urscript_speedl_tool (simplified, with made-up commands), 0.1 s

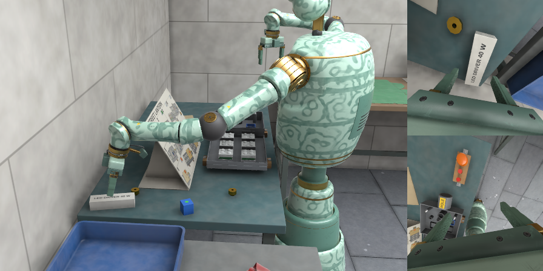R 337 483 2114, -1 100 0, 91 1 42, 110. L -313 716 1258, -25 97 -3, 14 0 -99, 75. Base. Camera 792, 0 39 92, 100 0 0

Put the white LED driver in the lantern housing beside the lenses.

right: speedl(in_tool([0.000, 0.000, 0.000, 0.00, 0.00, 0.00]), a=5)
right: rq_move(0)
left: speedl(in_tool([0.014, 0.007, 0.040, 0.00, 0.00, 0.00]), a=5)
left: rq_move(81)
set_base([0.000, 0.000, 0.00])
